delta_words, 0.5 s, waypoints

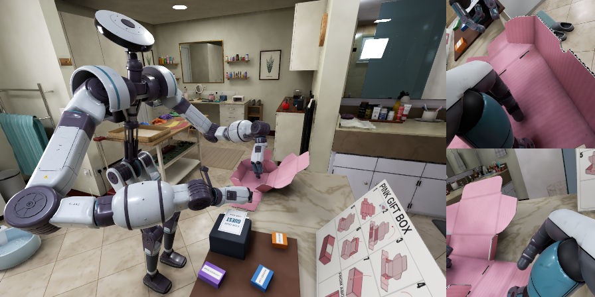R 64 520 721, 22 64 73, 97 -7 -23, 16, tips 21 33 153, 23 83 155, 9 54 93. L 189 557 984, 20 98 6, 30 -12 95, 16, tips 21 -33 153, 23 -83 155, 9 -54 93. Base. Camera 585, -1 38 93, 100 3 0

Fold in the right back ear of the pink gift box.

R right 2 down 3 near 2 tipaway 0 open 23t500480503i500518500m499504512 L left 1 down 18 near 3 tipaway 1 open 16t499500500i497468501m500500500 B500500500
